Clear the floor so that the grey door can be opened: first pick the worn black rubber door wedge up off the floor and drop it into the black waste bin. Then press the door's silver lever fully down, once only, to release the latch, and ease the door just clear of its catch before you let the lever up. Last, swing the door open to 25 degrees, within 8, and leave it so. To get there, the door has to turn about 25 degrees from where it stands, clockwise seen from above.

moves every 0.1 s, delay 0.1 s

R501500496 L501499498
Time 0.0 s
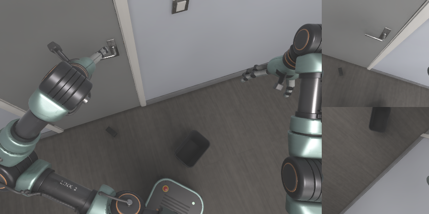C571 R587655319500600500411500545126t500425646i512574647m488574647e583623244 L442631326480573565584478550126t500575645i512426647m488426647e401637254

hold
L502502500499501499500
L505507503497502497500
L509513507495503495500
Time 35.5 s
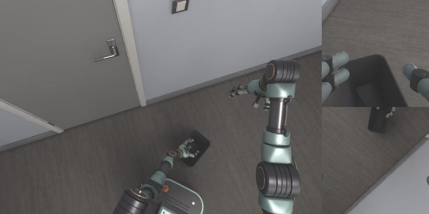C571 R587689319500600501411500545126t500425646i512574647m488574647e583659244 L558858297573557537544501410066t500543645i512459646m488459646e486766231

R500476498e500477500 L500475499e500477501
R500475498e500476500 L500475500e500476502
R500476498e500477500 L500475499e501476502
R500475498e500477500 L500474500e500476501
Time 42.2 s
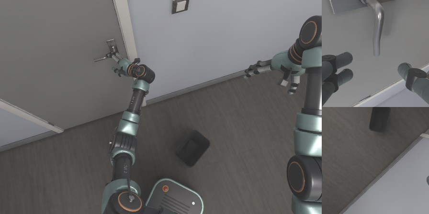C571 R587649320500600500411500545126t500425646i512574647m488574647e583617244 L438722382426543552516586452056t500537646i512464646m488464646e461704275

hold
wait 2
L498500500t500495500i500505500m500508500
L494502502500499500500m500510500
L488504504t500495500m500505500
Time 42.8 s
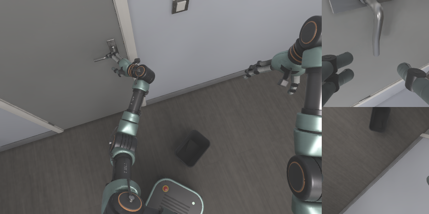C571 R587649320500600500411500545126t500425646i512574647m488574647e583617244 L438722383426543552516586452051t500535646i512466646m488467646e461704275

L484507507t500495500i500505500m500505500
L479510510t500495500i500505500
L477511511i500505500
L477511511501500500500t500496499i500502500m500502500
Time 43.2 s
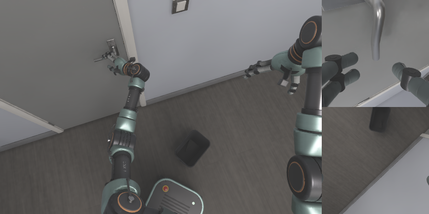C571 R587649320500600500411500545126t500425646i512574647m488574647e583617244 L430726387425543551516586452039t500529646i512472646m488473646e460701278

L480510511t500492498i500505499m500506499
L483508510t500499500i500501500m500500501
L485506508500500500500m500499500
L489504505
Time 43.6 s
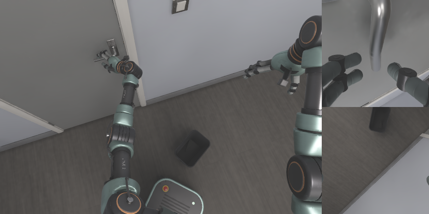C571 R587649320500600500411500545126t500425646i512574647m488574647e583617244 L422731392425542551516586452032t500524645i512475646m488476646e460696282

L492502503t500502500
L495501502m500499500
L497500500
hold
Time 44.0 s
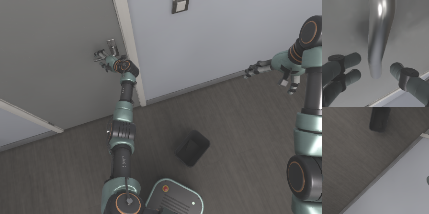C571 R587649320500600500411500545126t500425646i512574647m488574647e583617244 L419732394425542551516586452035t500527645i512475646m488474646e461692285

hold
Lt500496500i500504500m500504500
hold
Lt500496500i500504500m500504500
Lt500496500i500504500m500504500
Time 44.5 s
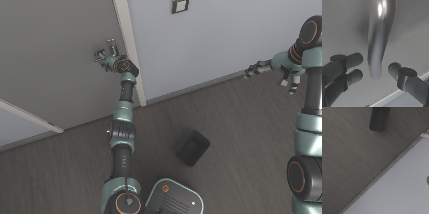C571 R587649320500600500411500545126t500425646i512574647m488574647e583617244 L419733394425542551516586452029t500524645i512477646m488477646e461692286

Lt500496500i500504500m500504500
Lt500496500i500504500m500504500
Lt500496500i500504500m500504500
Lt500496500i500504500m500504500
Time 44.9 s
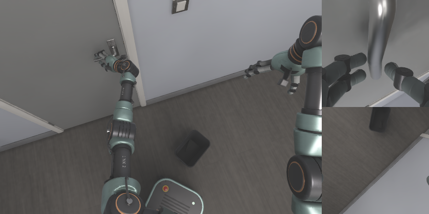C571 R587649320500600500411500545126t500425646i512574647m488574647e583617244 L419733394425542551516586452021t500519645i512482646m488481646e461692286

Lt500496500i500504500m500504500
Lt500496500i500504500m500504500
Lt500496500i500504500m500504500
Lt500501500i500504500m500504500
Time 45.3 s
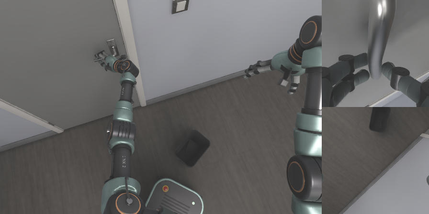C571 R587649320500600500411500545126t500425646i512574647m488574647e583617244 L419733394425542551516586452012t500516645i512486646m488486646e461692286

Li500499500m500505500
Lt500494498i500504499m500503499
Lt500481492i500511495m500510495
Lt500473486i500519491m500517491
Lt500479490i500515493m500514493
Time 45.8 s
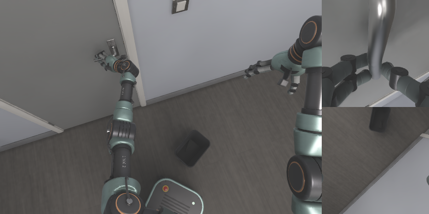C571 R587649320500600500411500545126t500425646i512574647m488574647e583617244 L419733394425542551516586452008t500514645i512488646m488488646e461692286

Li500516493m500515493
Lt500479490
Lm500516493
Lt500478489i500517493
hold
Lt500477488i500518492m500517492
L501496497
Lt500476487i500518491m500518492
Li500519491
Lt500475487
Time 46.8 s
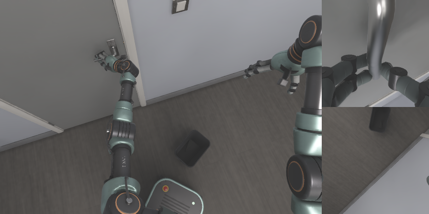C571 R587649320500600500411500545126t500425646i512574647m488574647e583617244 L419733394425542551516586452007t500513645i512489646m488489646e461692285

hold
Lt500474486i500520490m500519491
L501496497501500499500t500473485
L501497497501500498500i500521490m500520491
L501500497502500495500
L501504497504500490500
L502508497505500486500
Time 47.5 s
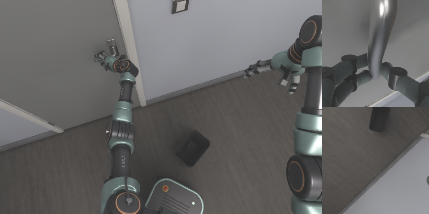C571 R587649320500600500411500545126t500425646i512574647m488574647e583617244 L419733394426544551519586453007t500513645i512489646m488489646e460693285

L502514498506500484500
L503515499506500482500
L505515499506501481500
L506515499506501481500
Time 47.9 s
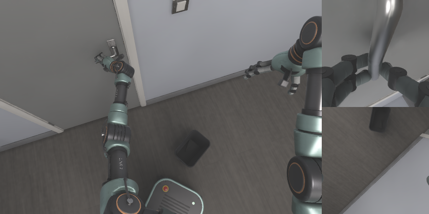C571 R587649319500600500411500545126t500425646i512574647m488574647e583617244 L419737394436554555537584460007t500512645i512489646m488488646e455694283

L507515499507501481500
R501500497 L508514500506500481500i500521489m500522489
L509513500506500481500
L510512500506501482500
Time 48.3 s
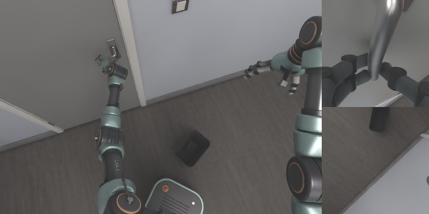C571 R587649319500600500411500545126t500425646i512574647m488574647e583617244 L420742395451563560556576467007t500512645i512488646m488488646e449695280

L511511500505501484500
L511510500504501487500
L510508500503501489500
L509505499503501491500
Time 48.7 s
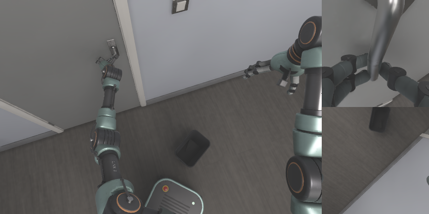C571 R587649319500600500411500545126t500425646i512574647m488574647e583617244 L422745395464567564570565471007t500512644i512488646m488487645e445695278

L508504499502500494500
L508503499501500496500
hold
Lt500476486i500523488
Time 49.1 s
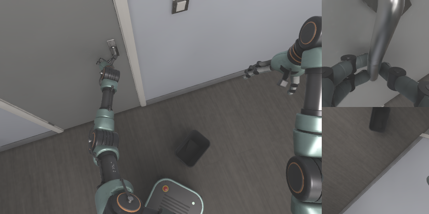C571 R587649319500600500411500545126t500425646i512574647m488574647e583617244 L423747395468568566575561473007t500511644i512488646m488487645e444695278

L507502499
hold
L507502498
L508502497500501498500
L508502495
L508502492500502499500
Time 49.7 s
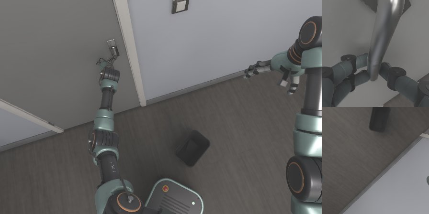C571 R587649319500600500411500545126t500425646i512574647m488574647e583617244 L424747395469568566575560473007t500511644i512488646m488487645e444695277

L509501490
L509501488500503499500
L509501487500503499500
L509501487500503499500
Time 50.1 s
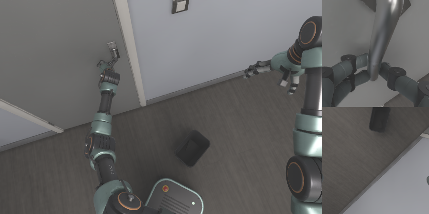C571 R587649319500600500411500545126t500425646i512574647m488574647e583617244 L424747391470568567574561471007t500512644i512488646m488487645e440697274

L508500488499502500500
L507499489499502502500
L505497491498502505500
L503495493497502509500
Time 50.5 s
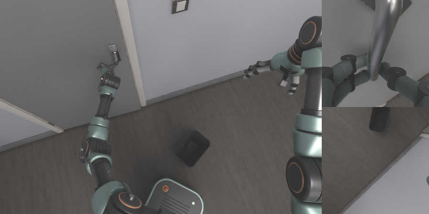C571 R587649319500600500411500545126t500425646i512574647m488574647e583617244 L425746387469568567571563469007t500511644i512488646m488487645e436698269

R502500497 L501492495496501512500
L500491496496501515500
L500489496495500517500
L500488496494500518500
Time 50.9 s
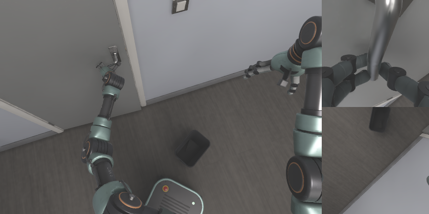C571 R587649319500600500411500545126t500425646i512574647m488574647e584617244 L423743385457564564557574464007t500512644i512488646m488487645e437699269

L500488496494500518500
L500488497495501518500
L501489497495501517500
L501489497495500516500
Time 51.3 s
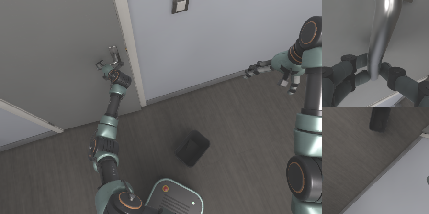C571 R587649319500600500411500545126t500425646i512574647m488574647e584617244 L421737385442556559537583459007t500512644i512488646m488487645e443701271

L502491496495500515500
L502492496496500512500
R501500496 L502494495497501509500
L502495495498501507500
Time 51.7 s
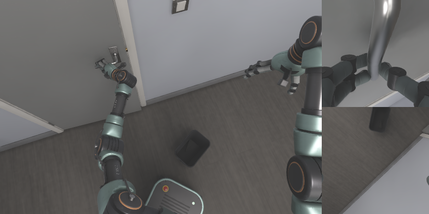C571 R587649320500600500411500545126t500425646i512574647m488574647e583617244 L421733384432546556521586454007t500512645i512488646m488487645e448702272

L502497493498501506500i500523487m500522491
L503496490499501504500
L503495485499502503500
L504496481500503502500
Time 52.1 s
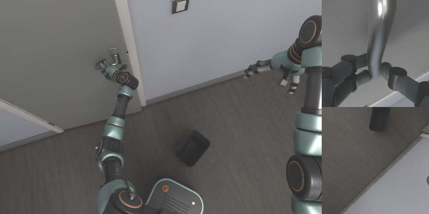C571 R587650320500600500411500545126t500425646i512574647m488574647e583617244 L421733382429543556514586452007t500513645i512489646m488489646e448704271

L504496476500503502500
L504496471500503501500
L504496467500503501500
L504496465500503502500
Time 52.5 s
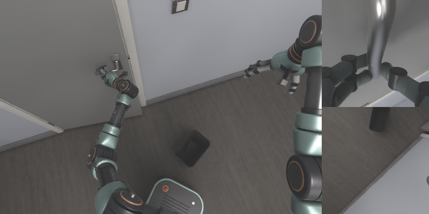C571 R587649320500600500411500545126t500425646i512574647m488574647e583617244 L422733373431542559510586450007t500513645i512489646m488489646e441706263

L504497464500503503500
L503497464500503503500i500522488m500519491
L502497464500503502500
R501500495 L502497464500503502500
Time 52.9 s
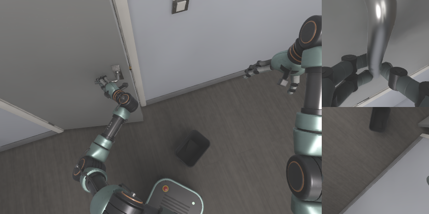C571 R587649320500600500411500545126t500425646i512574647m488574647e583617244 L423733359432540562505586450007t500513645i512489646m488490646e430705252

L501497464500502502500
L500497463500502502500
L500497464500503502500
L499497464500503503500
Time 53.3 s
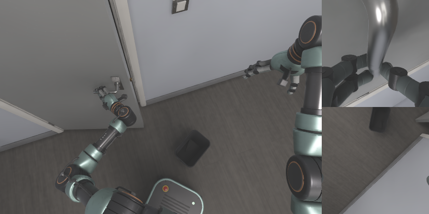C571 R587650320500600500411500545126t500425646i512574647m488574647e583617244 L423733345434538564501586450006t500513645i512489645m488490646e418699243

L499497467500502502500
L499497471500502502500
L499497475
L499497479500501501500
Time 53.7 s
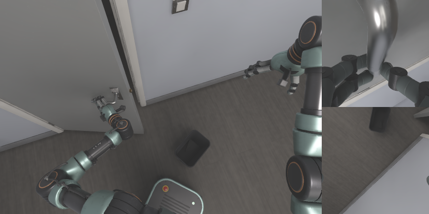C571 R587649319500600500411500545126t500425646i512574647m488574647e583617244 L421733333435537567497586450006t500513645i512490645m488490646e408689238

L500497483500501501500
L500498486
L501498488
L501497491500500501500
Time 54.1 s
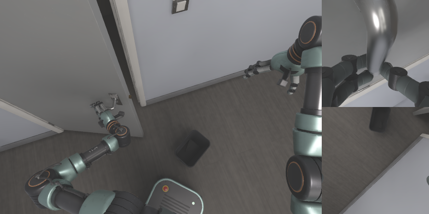C571 R587650320500600500411500545126t500425646i512574647m488574647e584617244 L420733327436536568495586450006t500513645i512490645m488490646e403681238

L501497494
L502497497
hold
hold
L501498498
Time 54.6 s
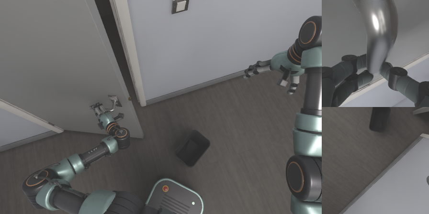C571 R587650320500600500411500545126t500425646i512574647m488574647e584618244 L420733325436536568495586450006t500513645i512490645m488490646e403679238

hold
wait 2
Lt500483492i500513494m500511495
Lt500497499i500502499m500502499
Lt500501500i500499500m500499500
